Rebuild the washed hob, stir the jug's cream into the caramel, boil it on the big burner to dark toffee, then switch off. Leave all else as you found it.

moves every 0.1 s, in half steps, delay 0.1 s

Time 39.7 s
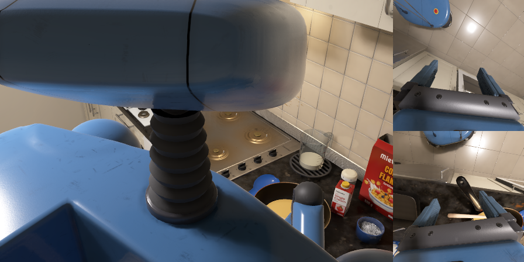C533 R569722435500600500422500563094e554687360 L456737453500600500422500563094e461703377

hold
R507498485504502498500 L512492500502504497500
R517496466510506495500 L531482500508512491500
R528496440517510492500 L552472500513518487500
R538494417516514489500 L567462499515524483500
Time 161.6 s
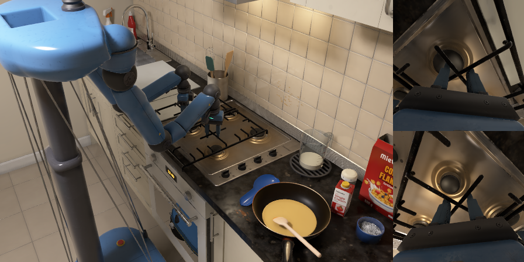C533 R516744623502600502402502521039e459710569 L483744674503600502522498598039e409709647

hold
hold
hold
hold
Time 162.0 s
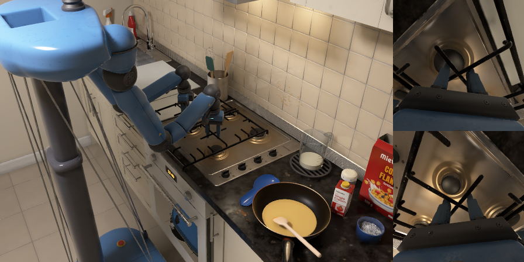C533 R516744622503600502402502521039e460710568 L483744674503600501522498598039e410709646

hold
R501492498 L501492498
R520492506 L520492506
R544492513500500500500 L544490513500500500500
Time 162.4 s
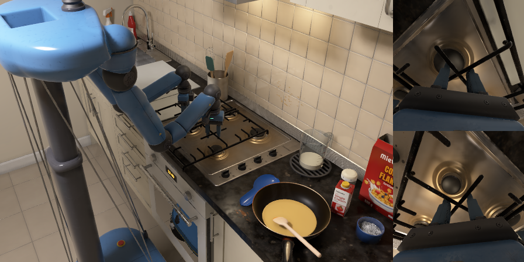C533 R517744622502600502402502521039e460710568 L484744674503600501522498598039e410709646

R565492520499500502500 L565490520499500502500
R579492524 L579492524
R583490526500502500500 L583492526500500500500
R579494524500502500500 L579492524500500500500
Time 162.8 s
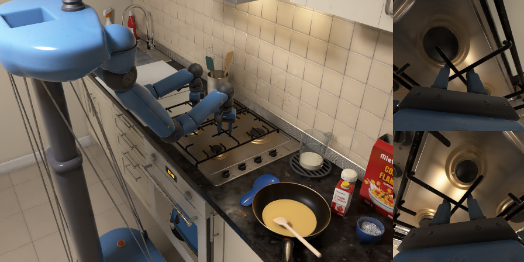C533 R532744627501600501402500521039e470704575 L499744679500600501522499598039e423702651

R562506518 L565504520
R542520512501500498500 L546520513
R520528506 L520528506
R503524502 L504524500
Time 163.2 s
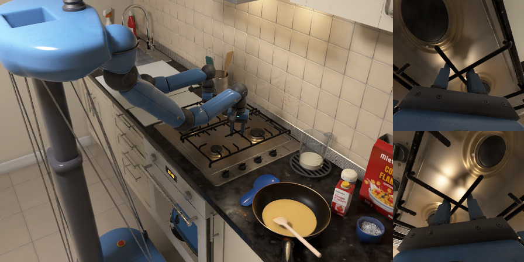C533 R545749631500600500402500522039e482694581 L513749683500600500522500598039e436690655

R494512499 L497512498
hold
hold
hold
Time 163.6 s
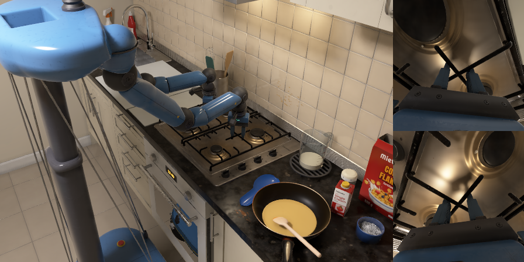C533 R545753632500600500402500522039e482694581 L513753683500600501522499598039e437689656

hold
hold
R497492501 L497492501
R499492502 L499492502
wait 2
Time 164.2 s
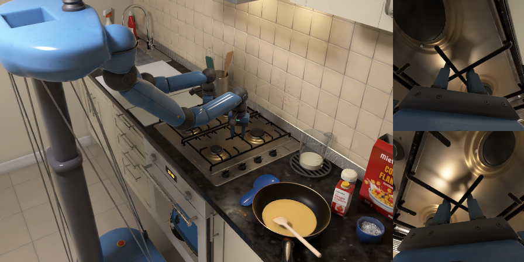C533 R546753632500600500402500522039e483693581 L513753684500600501522499598039e437689656

hold
R495498497 L494498499498502499500
R494506499500502500500 L492506497
R494508499 L494508499
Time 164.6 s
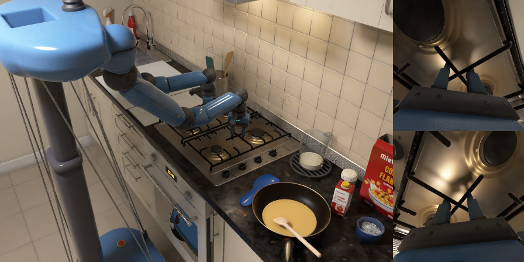C533 R546753632500600500402500522039e483693581 L513753684500600500522500597039e437689656

R497506498 L497508498
R497506498 L498506499500500500500
R497504498 L497504498
R497498498
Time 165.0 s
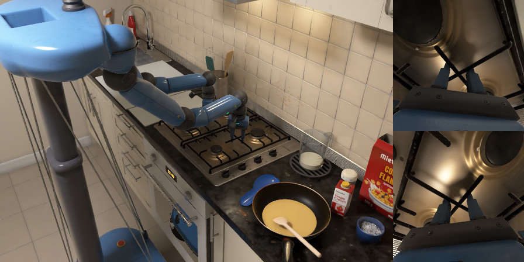C533 R545757632500600500403500523039e483693582 L512757684500600500523500597039e438689656

L497494498
hold
hold
R498492499
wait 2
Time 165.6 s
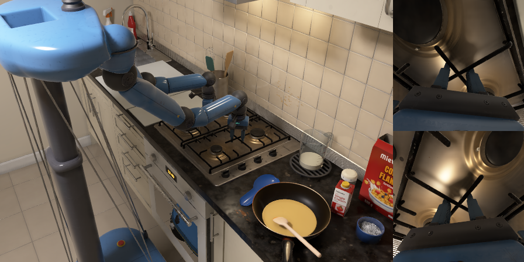C533 R545757632500600500403500523039e483693582 L513758684500600500523500597039e438688656

hold
hold
R497492498
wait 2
R498498499500500500517 L497500498500500500517
hold
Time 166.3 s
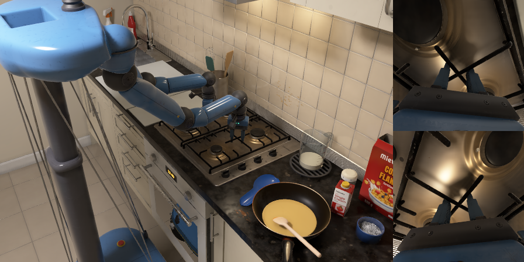C533 R545757632500600500403500523039e483693582 L513758684500600500523500597039e438688656

hold
hold
hold
hold
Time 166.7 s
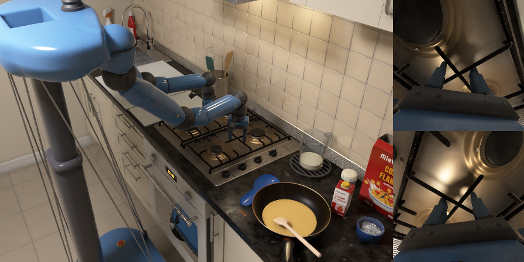C533 R545757632500600500403500523056e483693582 L512758684500600500523500597056e438688656

R498494499 L500494500
R500476500 L500474500
R499456502500500500486 L499450502500498500488
R496436500500504500500 L491428506501494498500
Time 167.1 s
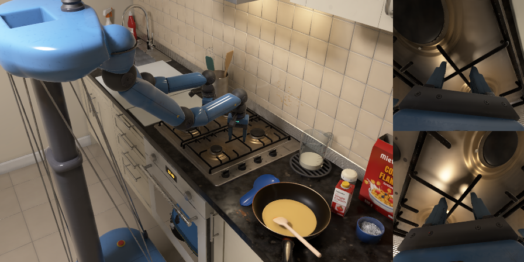C533 R545754632500600500403500523056e483693582 L512754683500600500522500597056e438689656

R490430496502510501500 L480420513502490497500
R482446491506520501500 L461438528504480493500
R475468487508530503500 L449458539504470490500
R475480487508534503500 L444470545505466489500
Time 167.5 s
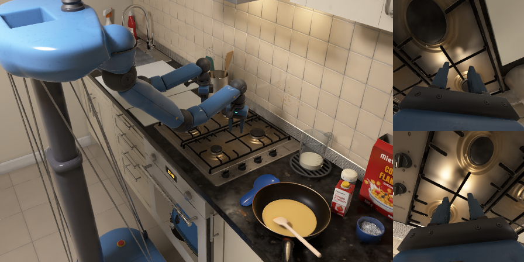C533 R542741630500600503406499534042e481695580 L507739688505600502511497599044e433693656

R474484488508534503500 L442472547505466489500
R474484488508534503500 L442474547505466489500
R475484487510534504500 L445472546505466489500
R475484487510536504500 L444472545505466489500
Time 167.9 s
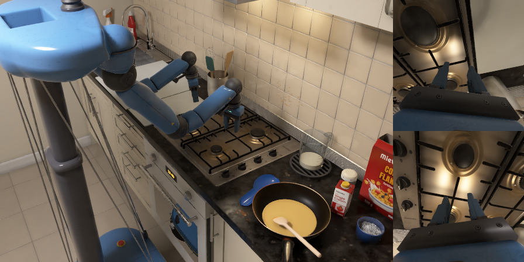C533 R537737628500600510418494557042e477700576 L494733698513599508484494599044e422701658

R475484487508536503500 L442472547505466489500
R477484488509534501500 L442472547505466489500
R477484488509534501500 L442472547505466489500
R475484487508534503500 L444470545505466489500
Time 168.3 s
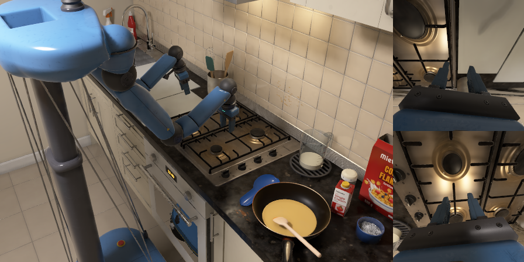C533 R532734625502599517436489576042e472704571 L481727709519597515458494591044e413705659

R475484487508534503500 L444470545505466489500
R477484488510534504500 L442472547505466489500
R477484488510534504500 L442472547505468489500
R475484487509534501500 L444470545505468489500
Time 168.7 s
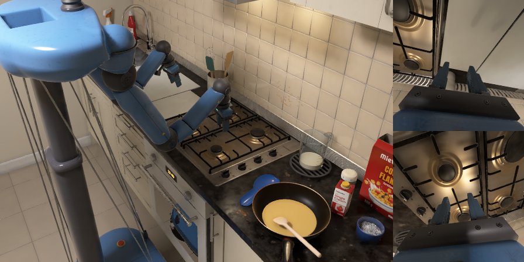C533 R526730622505597522459482589042e466708567 L469720719523594524436496577044e406708660

R475484487509534501500 L445474543505468489500
R477484488508534503500 L455478533504474490500
R477484488508534503500 L471484524503482495500
R478484486508534503500 L485492512
